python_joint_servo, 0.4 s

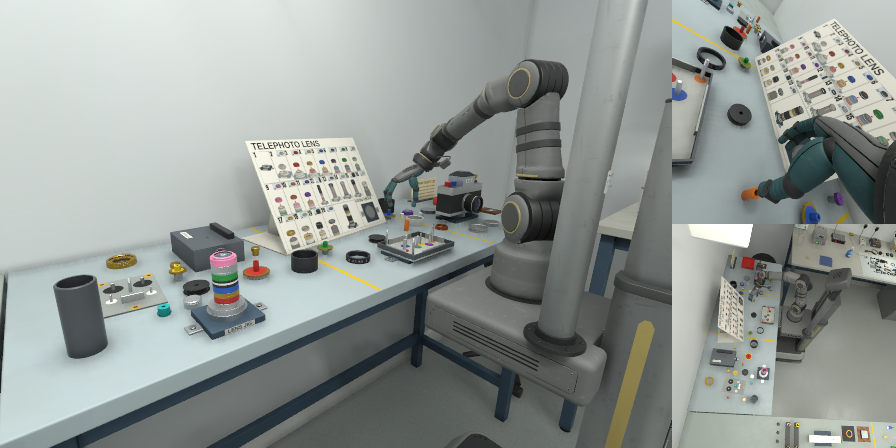R joints 34 4 12 114 43 56 -93, 439 -39 90, 1 1 -100, 66 75 1, 55, tips 12 5 104, 20 73 105, 5 73 105. Torso joints 462. Base. Camera -228 772 314, 74 -62 -27, -64 -77 2
arm.servo_j([0.586, 0.069, 0.206, 1.989, 0.747, 0.983, -1.627])
arm.gripper.move(0.055)
arm.move_thumb(0.012, 0.005, 0.104)
arm.move_index(0.020, 0.073, 0.105)
arm.move_middle(0.005, 0.073, 0.105)
torso.move(0.462)
base.move(0.000, 0.000, 0.000)

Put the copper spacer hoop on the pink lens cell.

arm.servo_j([0.740, 0.069, 0.050, 2.061, 0.770, 0.985, -1.745])
